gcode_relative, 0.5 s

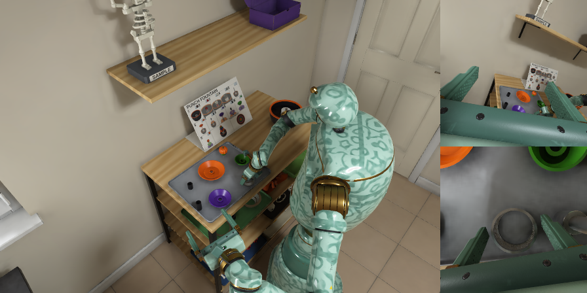R 375 -163 34, 31 -15 -94, -45 -89 0, 87. L 383 422 498, 70 -71 -7, -69 -70 17, 110. Base. Camera 182 870 1289, 22 -68 -70, -96 -27 -4

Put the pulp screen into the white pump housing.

T1 G91 G1 X-0.2 Y0.5 Z0.4 A0.2 B-0.1 C0.0 S76.3
